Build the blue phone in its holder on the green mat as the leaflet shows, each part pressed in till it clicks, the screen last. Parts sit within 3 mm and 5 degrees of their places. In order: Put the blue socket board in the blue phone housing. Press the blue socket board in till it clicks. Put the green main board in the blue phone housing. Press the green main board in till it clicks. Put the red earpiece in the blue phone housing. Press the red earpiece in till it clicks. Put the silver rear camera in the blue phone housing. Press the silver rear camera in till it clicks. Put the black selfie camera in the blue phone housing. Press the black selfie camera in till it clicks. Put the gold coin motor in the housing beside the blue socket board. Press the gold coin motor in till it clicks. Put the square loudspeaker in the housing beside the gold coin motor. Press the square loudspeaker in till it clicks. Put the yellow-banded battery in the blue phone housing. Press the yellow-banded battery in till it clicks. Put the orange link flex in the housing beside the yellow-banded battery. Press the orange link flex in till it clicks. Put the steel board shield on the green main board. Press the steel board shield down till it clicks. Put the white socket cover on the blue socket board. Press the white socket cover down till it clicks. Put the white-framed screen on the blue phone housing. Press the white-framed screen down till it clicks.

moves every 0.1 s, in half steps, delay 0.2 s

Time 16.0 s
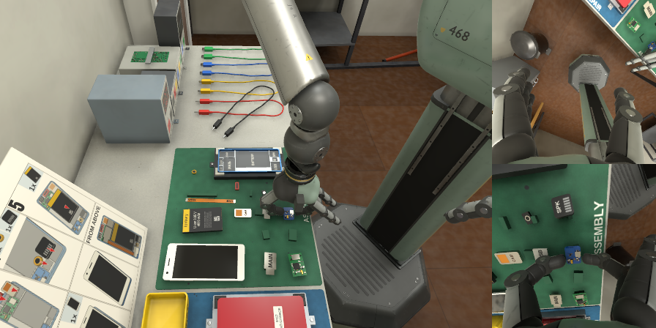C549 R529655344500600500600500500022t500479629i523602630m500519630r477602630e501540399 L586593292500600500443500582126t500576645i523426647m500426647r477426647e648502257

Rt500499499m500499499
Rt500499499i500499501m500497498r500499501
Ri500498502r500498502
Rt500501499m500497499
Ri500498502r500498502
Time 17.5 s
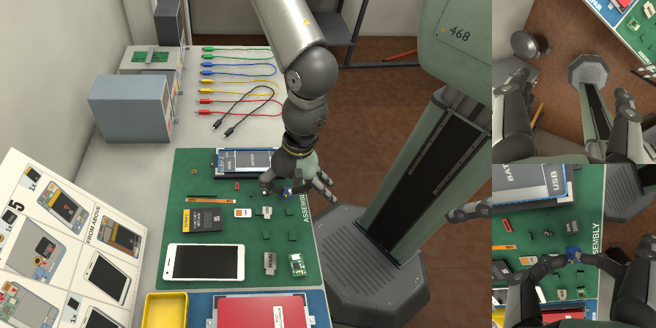C549 R527646355500600500600500502017t500482629i523599633m500516631r477599633e499534408 L586593292500600500443500582126t500576645i523426647m500426647r477426647e648502257

R489516582500496500500e490534589
R492528555e495538555
R497520524
hold
hold
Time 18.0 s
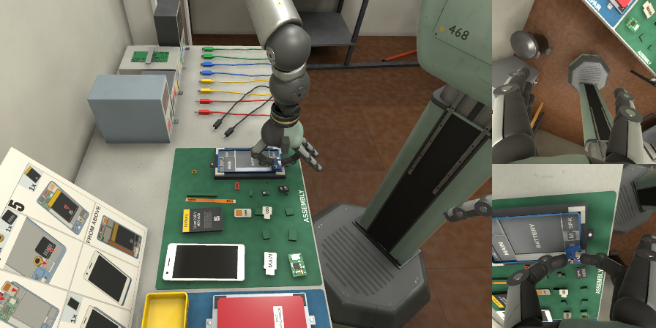C549 R524650376500600500600500505017t500482629i523599633m500516631r477599633e496537432 L586593292500600500443500582126t500576645i523426647m500426647r477426647e648502257

hold
R501500501500498500500
hold
R501502501
R501504501
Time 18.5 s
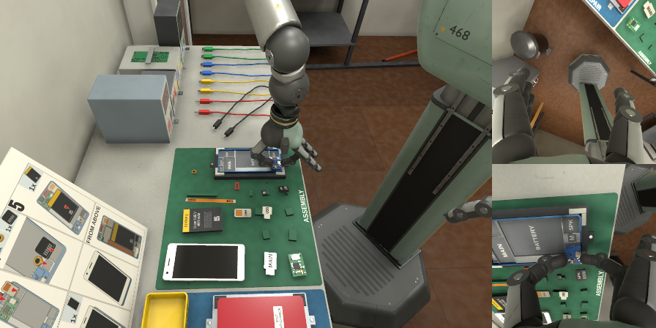C549 R524651376500600500600500506017t500482629i523599633m500516631r477599633e496538433 L586593292500600500443500582126t500576645i523426647m500426647r477426647e648502257

R501506501
R499506501e500514500
Re499516507
hold
hold
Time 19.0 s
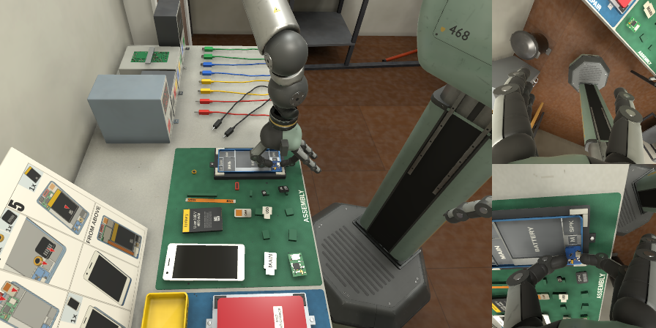C549 R523652376500600500600500506017t500482629i523599633m500516631r477599633e496540433 L586593292500600500443500582126t500576645i523426647m500426647r477426647e648502257

hold
hold
hold
R503498500
hold
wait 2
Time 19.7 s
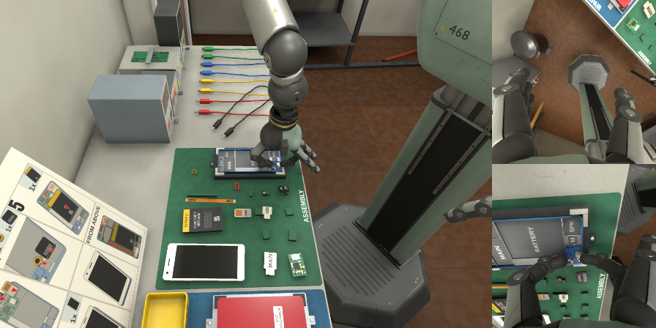C549 R523652376500600500600500506017t500482629i523599633m500516631r477599633e496541433 L586593292500600500443500582126t500576645i523426647m500426647r477426647e648502257

Rt500501500m500499500
Rt500500499m500499500
Rt500499500m500501500
hold
Rt500498500m500502500
Rt500498500i500502498m500503500r500502498
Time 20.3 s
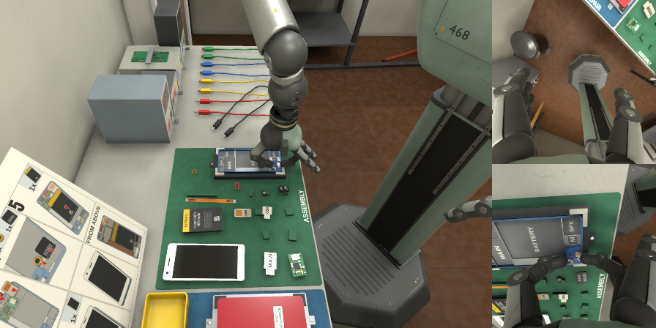C549 R523652376500600500600500506017t500481629i523599633m500516631r477599633e496541433 L586593292500600500443500582126t500576645i523426647m500426647r477426647e648502257

Rt500498500i500503497r500503497
Ri500503497r500503497
R501496501i500504496r500504496
R501490501i500504496r500504496
R501488501i500503498r500503498
R501492501
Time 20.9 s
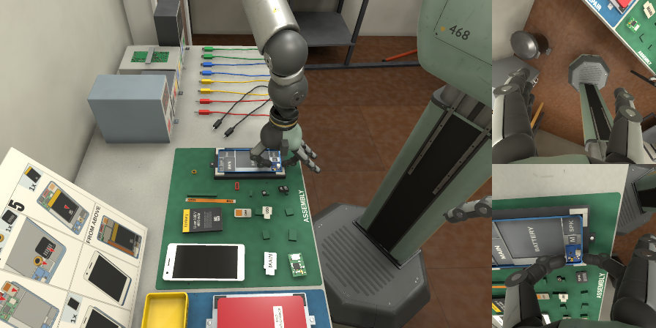C549 R523652376500600500600500506022t500479629i523598633m500519631r477598633e496541433 L586593292500600500443500582126t500576645i523426647m500426647r477426647e648502257

Ri500504496r500504496
hold
hold
R503490500500486500500
R501484499500470500500
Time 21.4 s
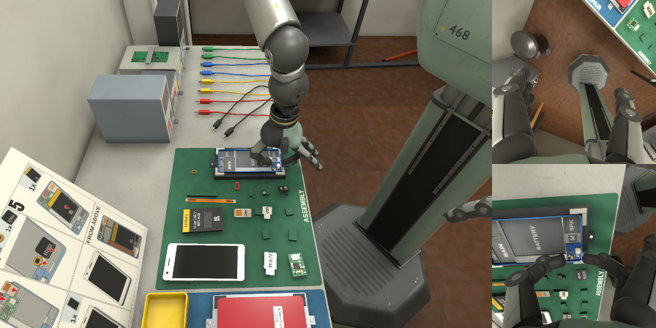C549 R523650376500600500600500506022t500479629i523601630m500519631r477601630e496540434 L586593292500600500443500582126t500576645i523426647m500426647r477426647e648502257

R501488496499448501500
R501496493499426501500e501486484
R501500493500414500500
R501500493500412500500
R500500492500412500500e498512496
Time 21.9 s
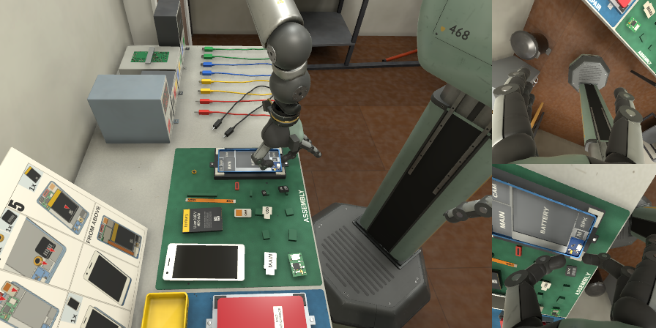C549 R523648375500600500586500550022t500479629i523602629m500519631r477602629e496537432 L586593292500600500443500582126t500576645i523426647m500426647r477426647e648502257

R500500492500412500500
R501502493500412500500
R503502491499418499500
R503508494499438499500
R501516499499460501500
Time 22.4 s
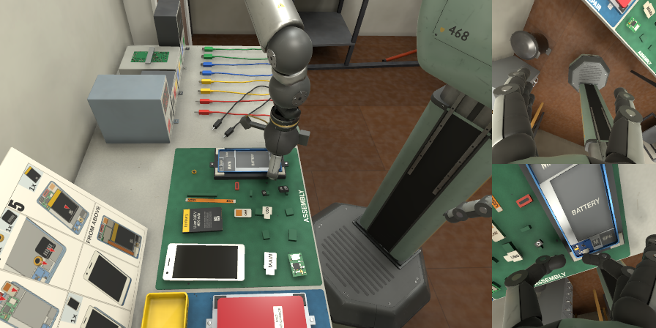C549 R523649372500600500522500598022t500479629i523602629m500519631r477602629e496538429 L586593292500600500443500582126t500576645i523426647m500426647r477426647e648502257

R501522501499480501500
R503522500
R501520501500500500500
R501518501
R503516500
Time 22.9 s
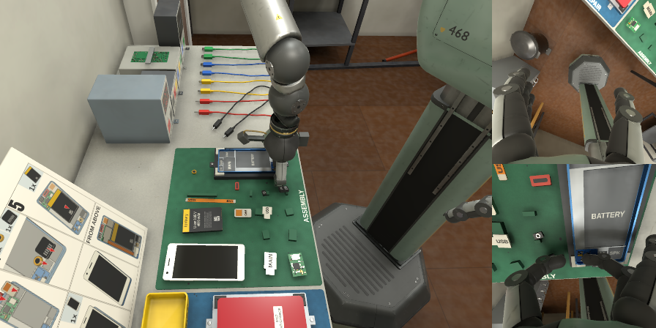C549 R523653372500600500496500600022t500479629i523602629m500519628r477602629e496540427 L586593292500600500443500582126t500576645i523426647m500426647r477426647e648502257

R501514499m500502505
Rm500502507
Rm500503508
Rm500502509
R501508499t500497500m500506509
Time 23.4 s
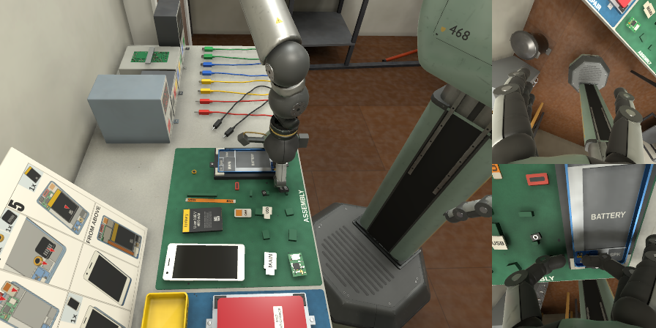C549 R523654372500600501496499600022t500479629i523602629m500519626r477602629e496541427 L586593292500600500443500582126t500576645i523426647m500426647r477426647e648502257

R501492499m500507509
R503476497m500508509
R502464489499512499500m500508506
R506460473499524499500m500502500
R508472447499542501500m500497496
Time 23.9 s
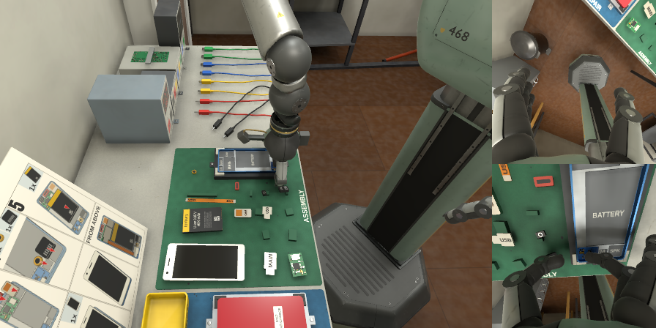C549 R524651371500600500497500600030t500477629i523602629m500525635r477602629e496539427 L586593292500600500443500582126t500576645i523426647m500426647r477426647e648502257

R510490425501556501500m500496495
R512498410501566501500m500497496
R512500408500568500500
R514500409500570500500
R514498412499570501500
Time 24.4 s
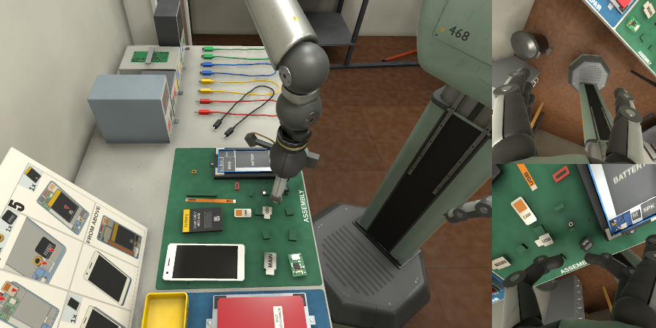C549 R526646353500600500543500590029t500476629i523602629m500523631r477602629e497538414 L586593292500600500443500582126t500576645i523426647m500426647r477426647e648502257

R514498412499570501500
R512498410500568500500
R512500413500566500500e537504422
R513504419500562500500e538498426
R508518439499548501500e532516445
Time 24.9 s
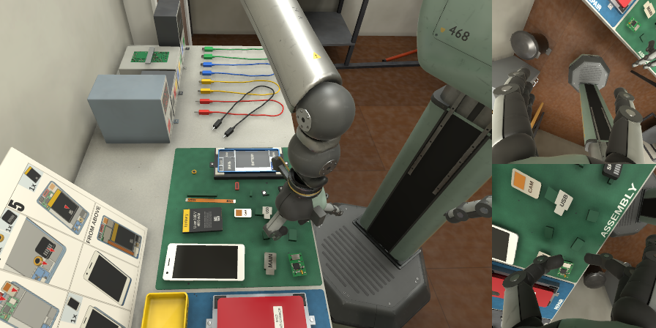C549 R530646327501600501589499546028t500476629i523602629m500522631r477602629e503544393 L586593292500600500443500582126t500576645i523426647m500426647r477426647e648502257

R506532464499530501500e521526462
R502522486499514501500e511522480
Re503508491
hold
R500498503
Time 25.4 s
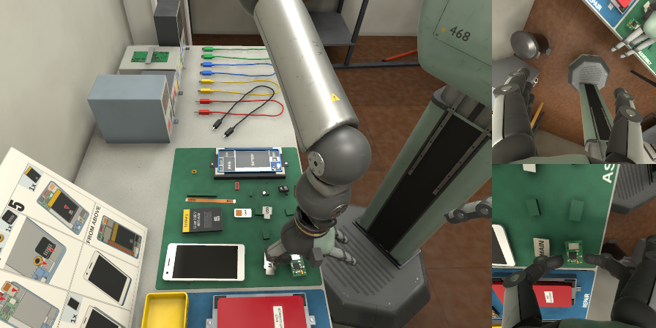C549 R531651315500600500599500515028t500476629i523602629m500522631r477602629e511548380 L586593292500600500443500582126t500576645i523426647m500426647r477426647e648502257

hold
hold
hold
R499500504
hold
hold
